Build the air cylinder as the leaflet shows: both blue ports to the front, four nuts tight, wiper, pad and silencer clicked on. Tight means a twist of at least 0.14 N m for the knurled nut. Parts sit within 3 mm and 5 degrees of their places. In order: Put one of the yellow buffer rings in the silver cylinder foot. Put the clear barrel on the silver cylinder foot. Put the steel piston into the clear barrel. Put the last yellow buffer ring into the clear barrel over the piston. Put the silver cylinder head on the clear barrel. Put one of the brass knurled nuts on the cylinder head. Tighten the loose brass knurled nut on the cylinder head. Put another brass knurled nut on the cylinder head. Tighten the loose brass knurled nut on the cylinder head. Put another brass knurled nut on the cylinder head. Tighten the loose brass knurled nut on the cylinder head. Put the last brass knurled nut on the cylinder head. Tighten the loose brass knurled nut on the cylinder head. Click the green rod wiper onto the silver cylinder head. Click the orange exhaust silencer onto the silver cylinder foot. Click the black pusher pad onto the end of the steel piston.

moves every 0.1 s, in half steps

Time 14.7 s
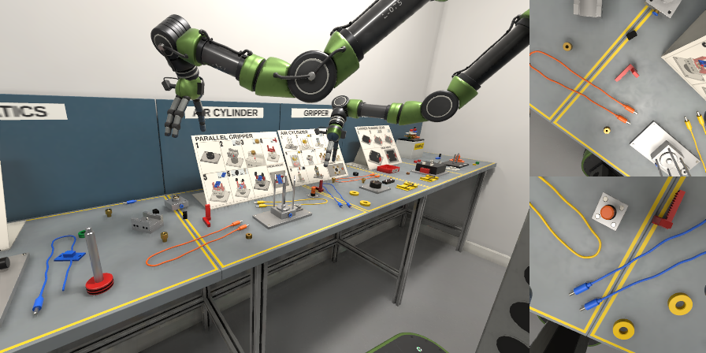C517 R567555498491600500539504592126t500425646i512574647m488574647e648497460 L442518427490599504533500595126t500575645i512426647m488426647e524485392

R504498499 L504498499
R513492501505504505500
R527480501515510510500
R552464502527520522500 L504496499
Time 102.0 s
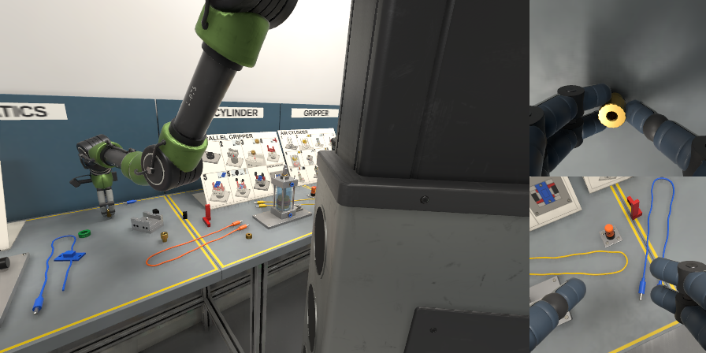C517 R569536462484578561597500526048t500467646i512532646m488532647e600546364 L363590439500600500443500582009t500513644i512487646m488486646e447533379

L501476498
L501460498
L502450499
L502450499t500494498i500505498m500507498
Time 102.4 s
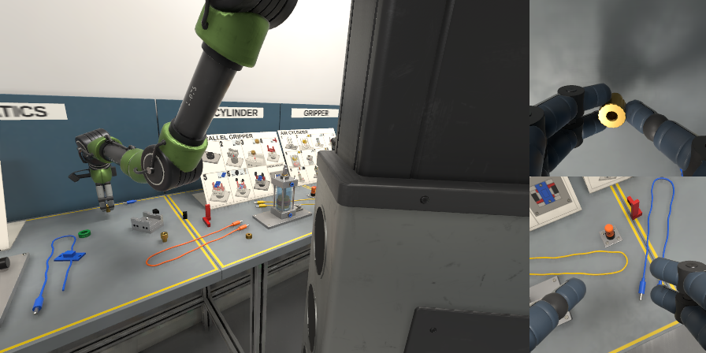C517 R569536462484578561597500526048t500467646i512532646m488532647e600546364 L363585439500600500443500582009t500513644i512487646m488486646e447533379

L502462499
L501478498
hold
hold
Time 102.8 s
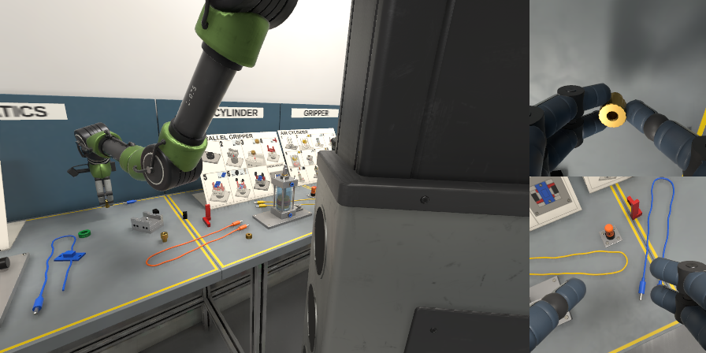C517 R569537462484578561597500526048t500467646i512532646m488532647e600546364 L363582439500600500443500582010t500514645i512486646m488486646e447533379

hold
L522488498500506500500
L543476498500510500500
L573462501500518500500
L596452501500522500500
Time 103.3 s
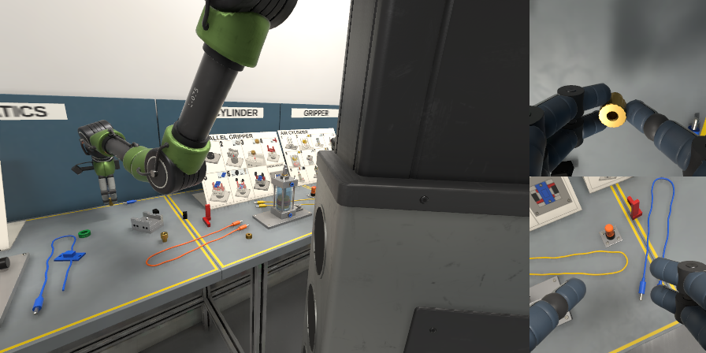C517 R569536462484578561597500526048t500467646i512532646m488532647e600546364 L368579439500600500447500585010t500514645i512486646m488486646e450535378

L610444501498526501500t500493497i500506498
L620440500498528499500t500491497i500507498m500508497
L624438499498530499500t500490496i500508497m500509496
L627436500499532498500i500509497m500510496
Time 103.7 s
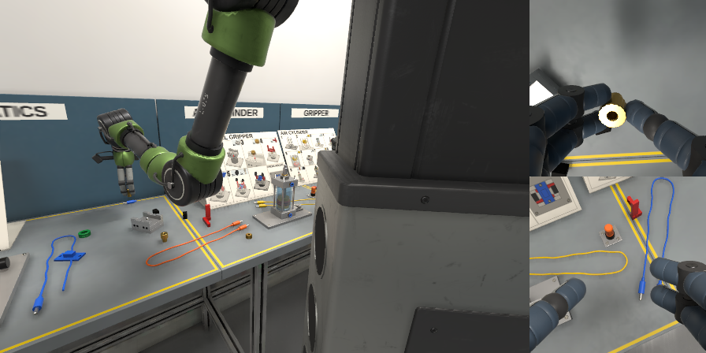C517 R569537462484578561597500526048t500467646i512532646m488532647e600546364 L386570439499600499460501592010t500513645i512487646m488486646e460540375

L626436498499532498500
L627436500497532497500
L627436500497532497500
L625436501497530497500
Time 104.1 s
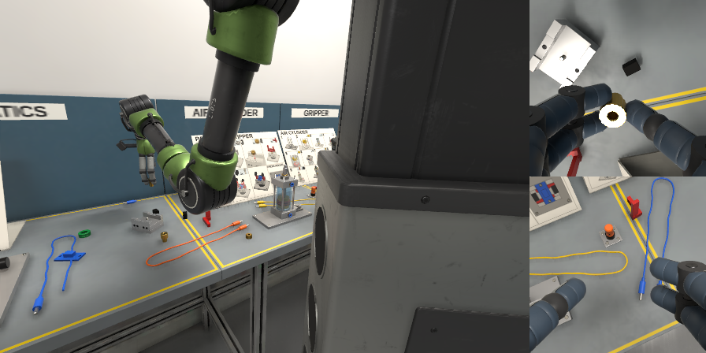C517 R569536462484578561597500526048t500467646i512532646m488532647e600546364 L406560439499600498476501597009t500513645i512487646m488486646e468543372

L620440500498528499500
L614444500499526498500
L595452499499524498500
L574462498499518496500
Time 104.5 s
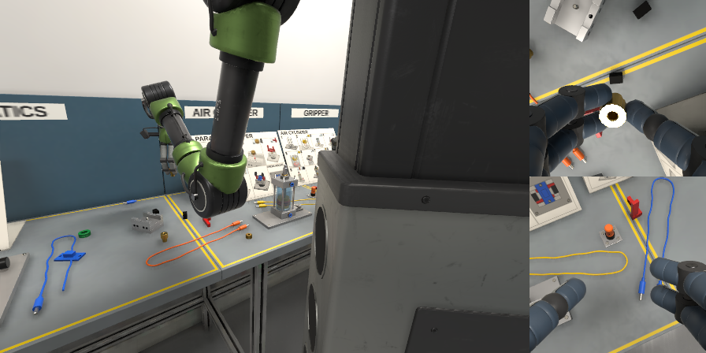C517 R569537462484578561597500526048t500467646i512532646m488532647e600546364 L424551439499600498491502600009t500513645i512487646m488486646e474545371

L547476497
L525488499499506498500
L510494499t500494498i500505498m500507498
hold
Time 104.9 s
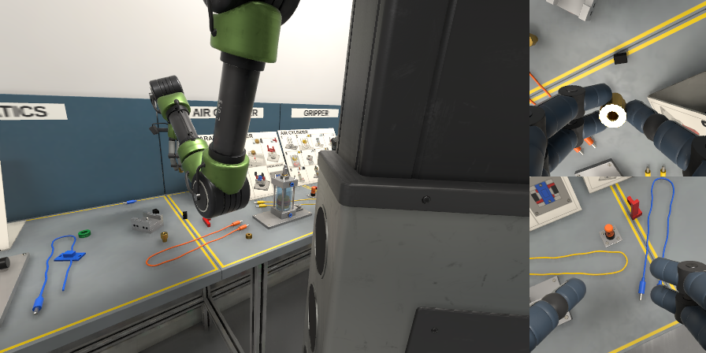C517 R569536462484578561597500526048t500467646i512532646m488532647e600546364 L430549439500600497496503600009t500513645i512487646m488486646e475545371

hold
Lm500507497
R501494498 L501492498
R501482498e501484502 L501482498e499484502
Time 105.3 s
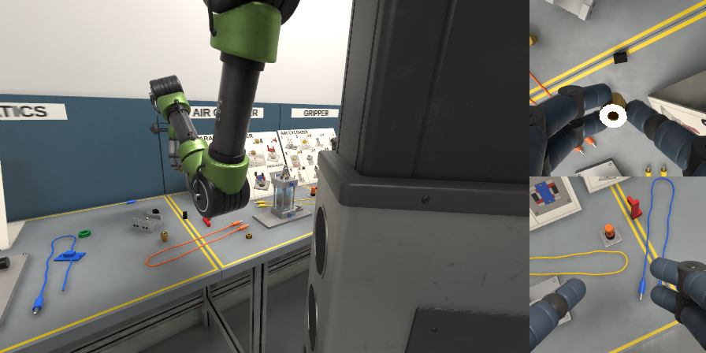C517 R569536462484578561597500526048t500467646i512532646m488532647e600546364 L430549439500600497496503600010t500514645i512487646m488486646e474545371

R501468498e501468502 L501468498e501468502
R501454498e501452502 L501454498e500452500
R501442498e499446504 L501440498e499446502
R501434498e500442508 L501432498e496442507
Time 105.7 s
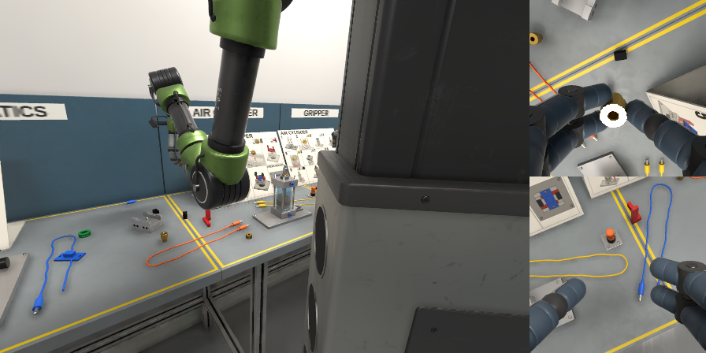C517 R569530462484578561597500526048t500467646i512532646m488532647e600540365 L430542439500600497496503600010t500514645i512487646m488486646e474539372

R501434498e500442508 L501432498e495442505
R501438498e500442506 L501438498e497442505
R501442498e501444504 L501440498e499444502
R503444497e501444502 L501444498e501444502
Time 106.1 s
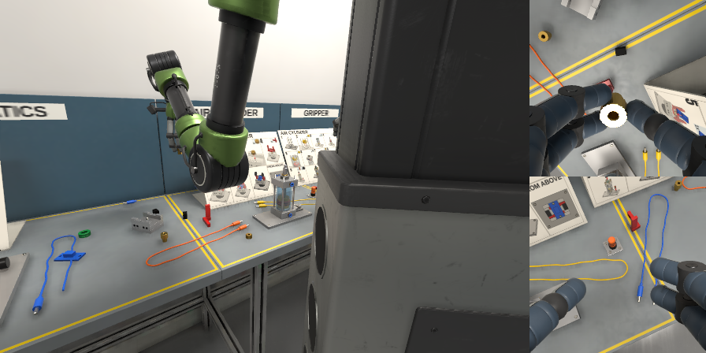C517 R569520462484578561597500526048t500467646i512532646m488532647e600531366 L430532439500600497496503600010t500514645i512487646m488486646e474530372

R503444497e501444502 L501442498e501444502
R503442497e501444502 L503442497e501444502
R501444498e501444502 L503444497e501444502
R501444498e501444502 L501442498e501444502
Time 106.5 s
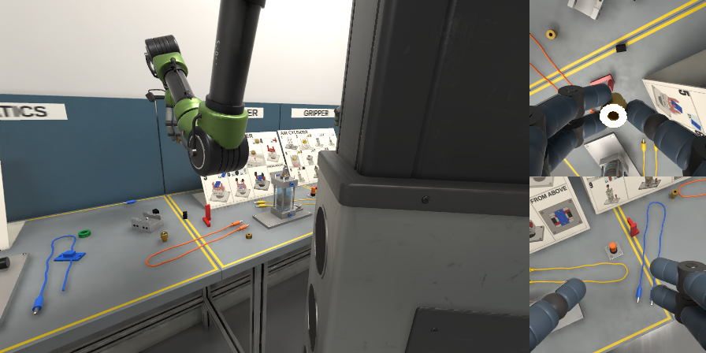C517 R569511462484578561597500526048t500467646i512532646m488532647e600522366 L430523439500600497496503600010t500514645i512487646m488486646e474521372

R501444498e501444502 L501442498e499444502
R501446498e500444500 L501444498e501444502
R501444498e501444502 L501444498e501444502
R501444498e501444502 L501442498e501444502
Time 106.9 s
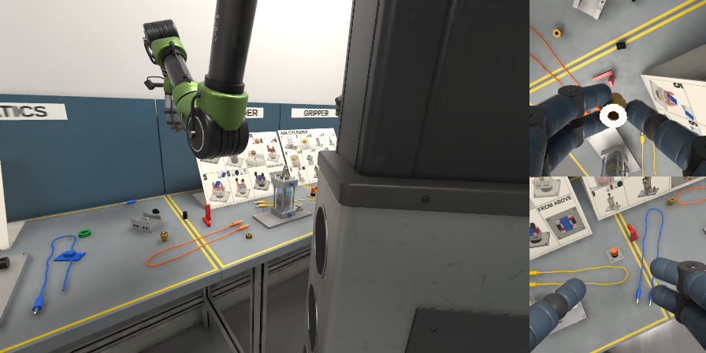C517 R569502462484578561597500526048t500467646i512532646m488532647e600514366 L430515439500600497496503600010t500514645i512487646m488486646e474513372

R501444498e501444502 L501444498e501444502
R503446497e500444500 L501444498e501444502
R503446497e500444500 L503446497e500444500
R503450497e501446496 L503450497e504446499
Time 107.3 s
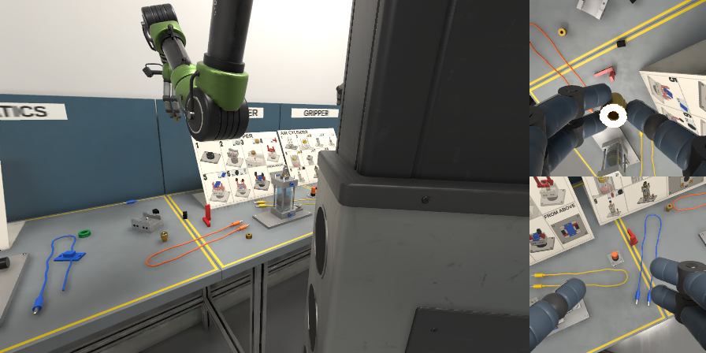C517 R569494462484578561597500526048t500467646i512532646m488532647e600505366 L429506439500600497496503600010t500514645i512487646m488486646e474504372

R501460498e500450494 L503458497e505450496
R501474498e500464494 L501472498e503464497
hold
L501494498
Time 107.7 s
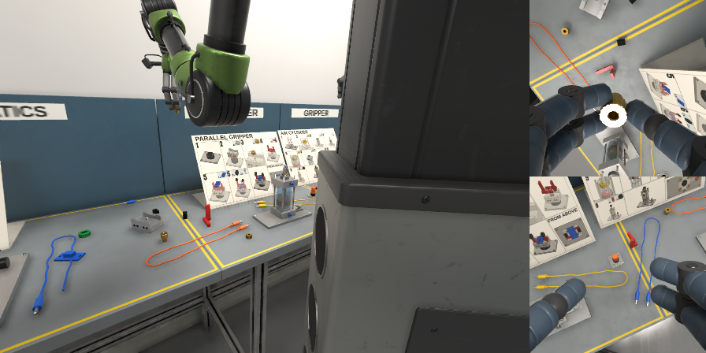C517 R569489462484578561597500526048t500467646i512532646m488532647e600499364 L430501439500600497496503600010t500514645i512487646m488486646e475497371

hold
hold
B501499501
B505492510
B511480524
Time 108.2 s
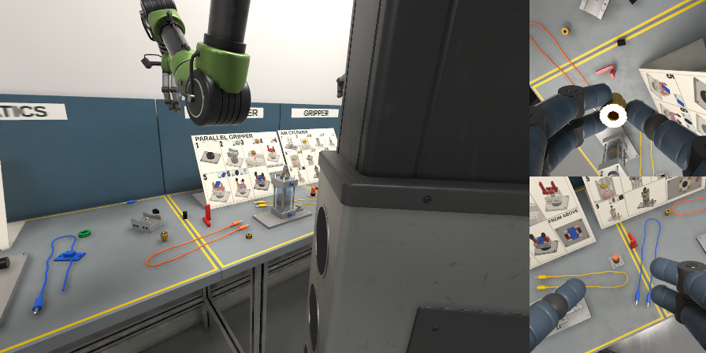C517 R568489463483578561596500527048t500467646i512532646m488532647e601498366 L429501439501600497495503600010t500514645i512487646m488486646e475497371

B519468540
B526458551
B530452559
B532450562
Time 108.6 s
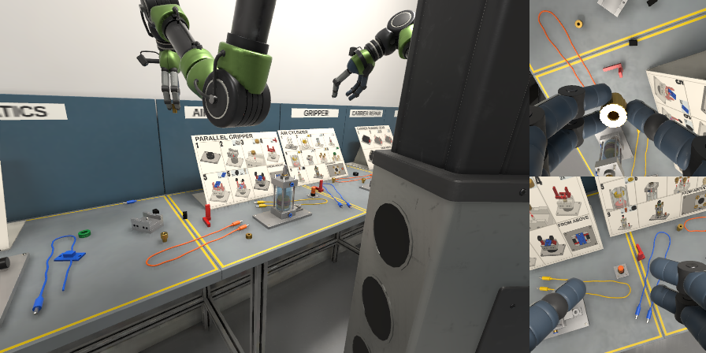C517 R566489474475578558592500540048t500467646i512532646m488532647e612498382 L432501430501600498481502598010t500514645i512487646m488486646e487497370

B531452561
B527457554
B520467542
B513478528
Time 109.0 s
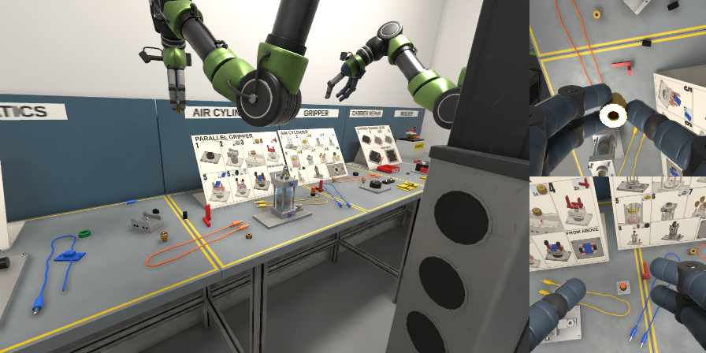C517 R563489488465578553584500554048t500467646i512532646m488532647e621498403 L437501423501600497466503594010t500514645i512487646m488486646e500497371

B506490513
B502491511
B503481521
B507465538
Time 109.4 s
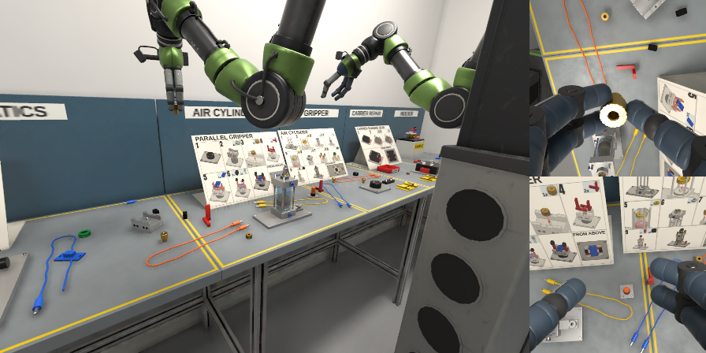C517 R558488487463578551581499559048t500467646i512532646m488532647e624498408 L436501416502600498461503592010t500514645i512487646m488486646e504497370

B511453550
B513445558
B513442562
B513444561
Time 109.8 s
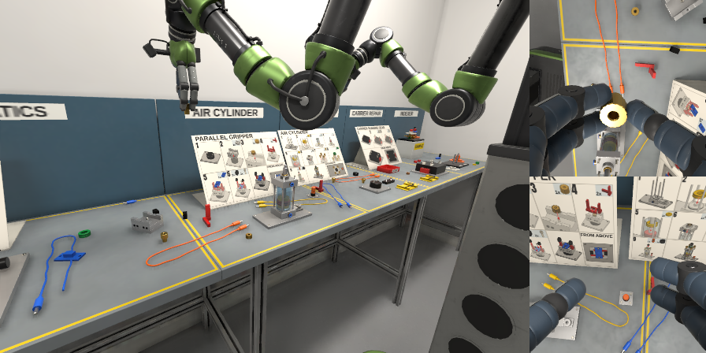C517 R559489495455578544570500571048t500467646i512532646m488532647e634498426 L450500405501600498446503584010t500514645i512487646m488486646e522497368

B512451555
B509461544
B505474530
B502488514
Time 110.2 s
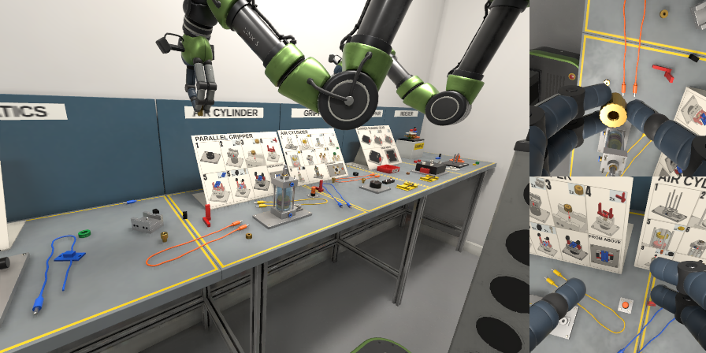C517 R555489499450578538560500580048t500467646i512532646m488532647e639498440 L459501395502600498436503576010t500514645i512487646m488487646e536497368

hold
hold
hold
hold
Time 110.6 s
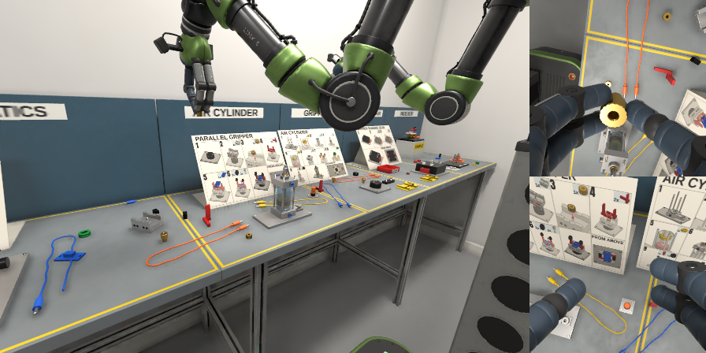C517 R554489497449578538560500580048t500467646i512532646m488532647e639498441 L459501393502600498435503576010t500514645i512487646m488487646e537497368

hold
hold
hold
hold
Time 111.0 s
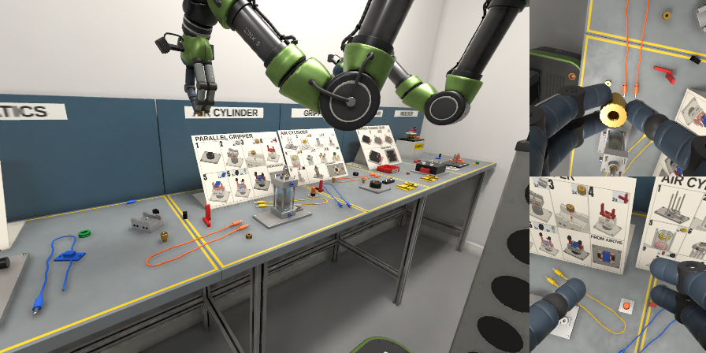C517 R554489498449578538560500580048t500467646i512532646m488532647e639498441 L459501394502600498435503576010t500514645i512487646m488487646e537497368

hold
R510516508496510499500t500505500i500495500m500494500 L516510512500504500500
R518536522491520498500 L529524531500508500500
R532562541483534498500t500505500m500494500 L550542555500514500500
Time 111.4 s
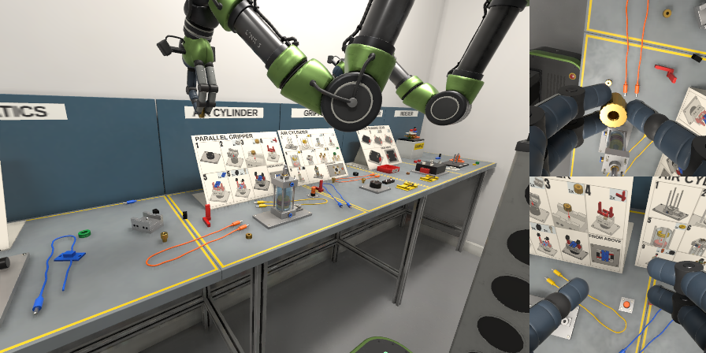C517 R555491499451579538563501578041t500471646i512529646m488528647e640499440 L460502395502600498436503577010t500514645i512487646m488487646e538498368

R542582553479542500500t500502500i500499500m500498500 L565554569500520500500
R550596561477550498500t500505499i500497500m500496499 L576564581500524500500
R551604565475556499500t500501500i500499500m500498500 L582570585500526500500
R554606566474558497500t500504499i500497499m500496499 L582574587499526498500
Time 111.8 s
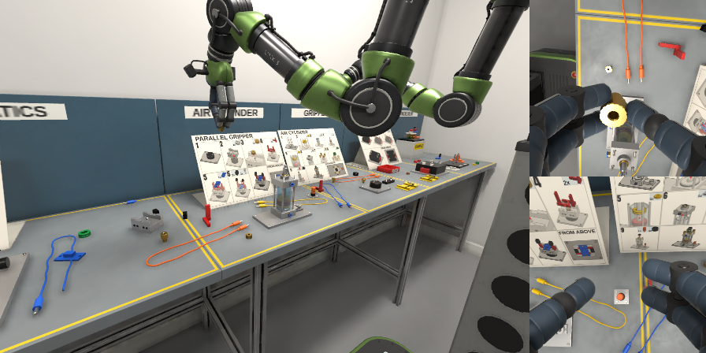C517 R562505508462584539580509559034t500475645i512526646m488524646e645500436 L471512407502600497446503584010t500514645i512487646m488487646e549500368

R552608569472560497500t500499500i500499500m500501500 L583576589499526498500t500492497i500507497m500508497
R552608569472560497500 L583576589499526498500t500491497i500508497m500509497
R552608569472560497500 L583576591500526500500t500490496i500509497m500510496
R552608569474558497500 L583574591502526499500i500508497
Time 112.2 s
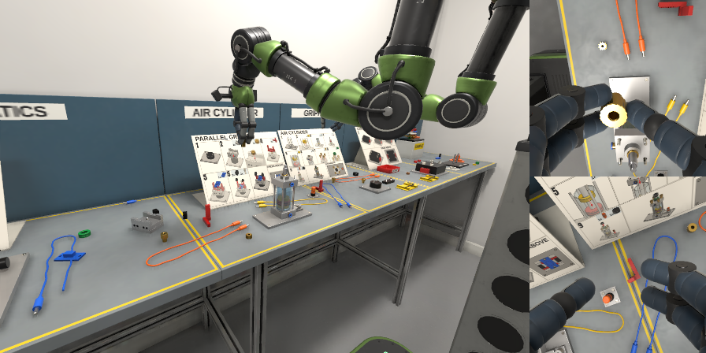C517 R570523519476590535595515528034t500474645i512525646m488525646e647500436 L484524422502600496459505591009t500514645i512487646m488487646e558501366

R553608571474558497500 L583574591502526499500
R553608571474560497500 L583574589501526498500
R552610569472560497500 L583574589501526498500
R550610569472560497500 L580572586501524498500
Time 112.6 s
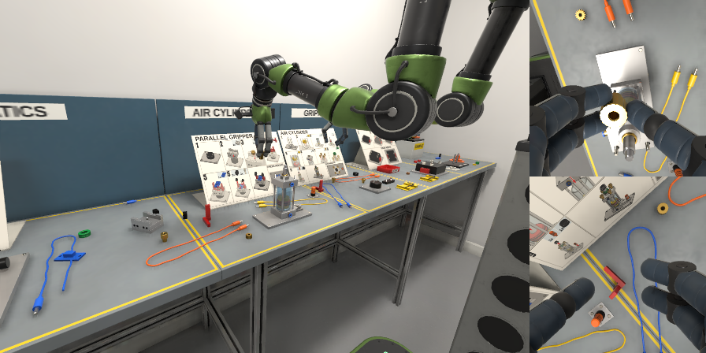C517 R579541530487596526599515494034t500474645i512525646m488525646e646499440 L497536436502600495472505596009t500514645i512487646m488487646e561501364

R550608569474558497500 L574568581502522499500
R553608571474558495500 L562556568502520499500
R552608569474558497500 L550544553502516499500
R550604569474556497500 L531526531
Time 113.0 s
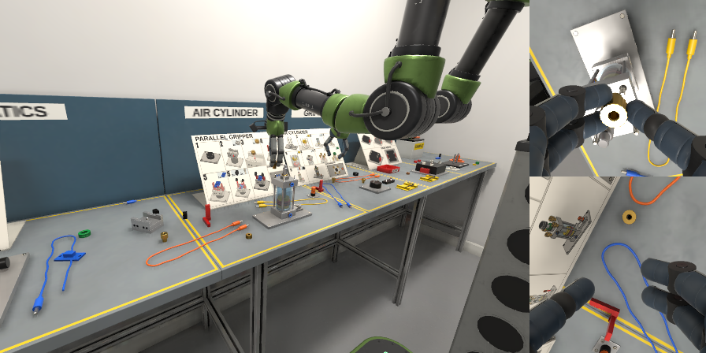C517 R587558542496599514591509461034t500474645i512525646m488525646e643497449 L508546448502600495483505598009t500514645i512487646m488487646e561501365

R547596564476552496500 L517512516
R539580551481544497500
R532560539485534498500
R521536523491522498500
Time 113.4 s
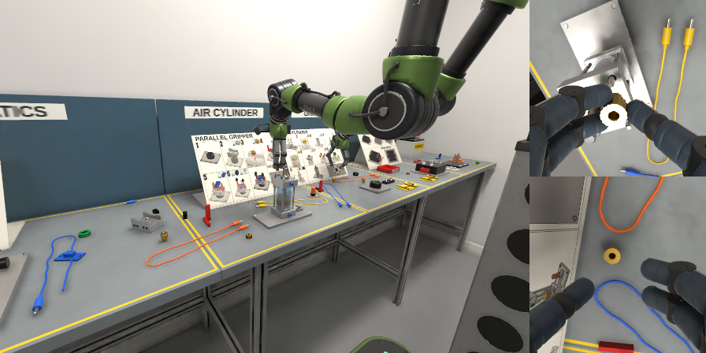C517 R594573550499600501578501438034t500474645i512525646m488525646e639492461 L510548450502600495485505599009t500514645i512487646m488487646e561501365

R511516511 Lt500494498i500505498m500506498
hold
hold
hold
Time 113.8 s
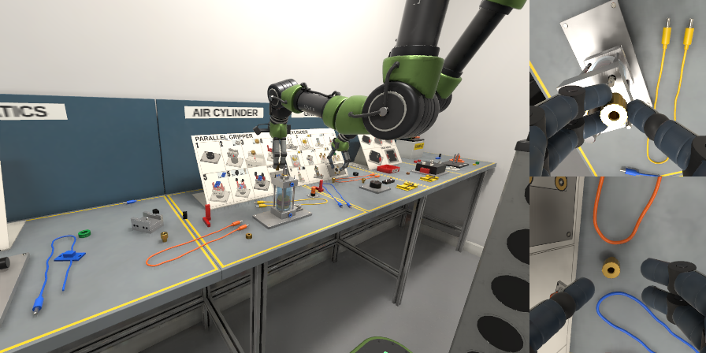C517 R595575552500600500575500434034t500474645i512525646m488525646e639491464 L510548450502600496485505599010t500514645i512487646m488487646e561501365

hold
hold
hold
L499500496
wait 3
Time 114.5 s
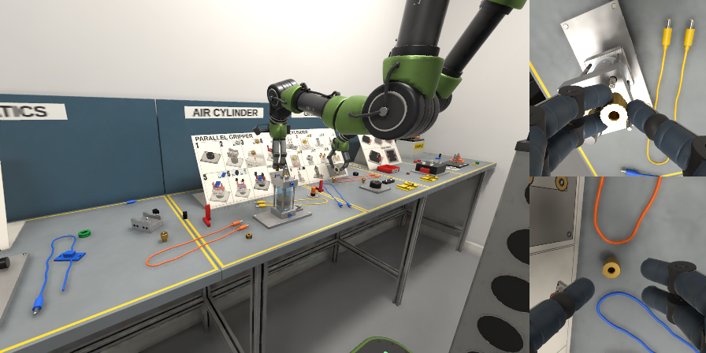C517 R595575552500600500575500434034t500474645i512525646m488525646e639491464 L509548450502600496485505599010t500514645i512487646m488487646e561501365

hold
L496498493502498501500
L490498486505496503500
hold
hold
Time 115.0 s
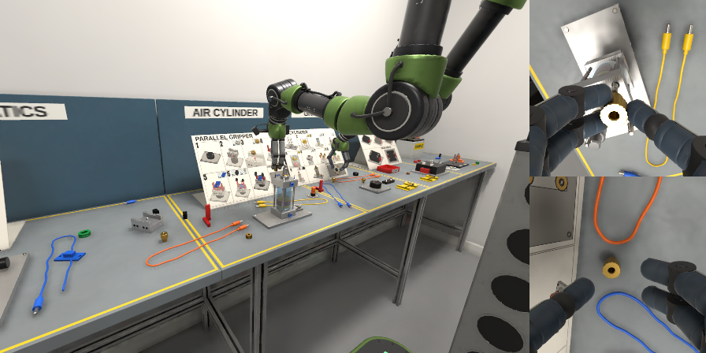C517 R595575552500600500575500434034t500474645i512525646m488525646e639491464 L508548449501600497484503599010t500514645i512487646m488487646e562501364

hold
hold
hold
L499508498502500499500
L499516496504500499500
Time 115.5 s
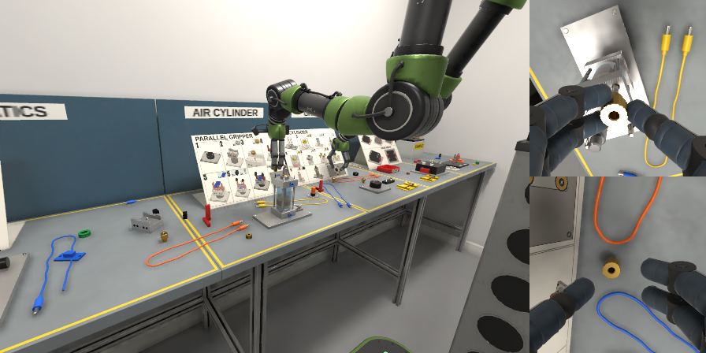C517 R595575552500600500575500434034t500474645i512525646m488525646e639491464 L508549449501600498483502599010t500514645i512487646m488487646e562501363

L499522496
L501524496
L499522498
L501520498500506500500
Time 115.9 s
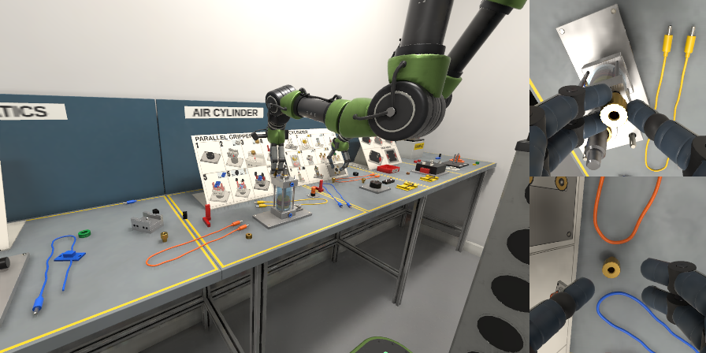C517 R595575552500600500575500434034t500474645i512525646m488525646e639491464 L508553448502600499484501599010t500514645i512487646m488487646e563501363

L502514499500534500500
L502506499500568500500
L501504498500594500500t500492497
L501502498502602499500t500491497i500506498m500507498
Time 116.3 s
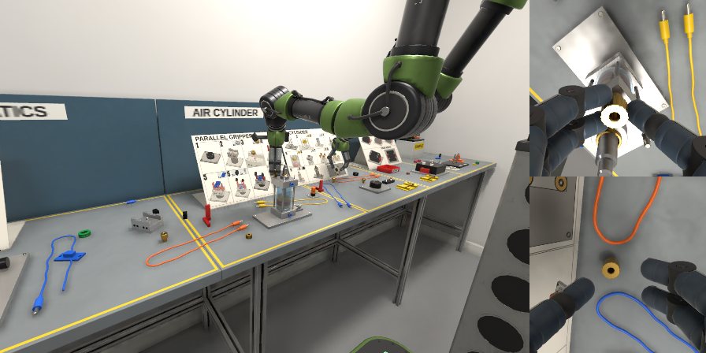C517 R595575552500600500575500434034t500474645i512525646m488525646e639491464 L508554448501600498518502598010t500514645i512487645m488487646e561501365

L501502498502578499500t500489496i500507498m500508497
L501502498502548499500
hold
Li500508497
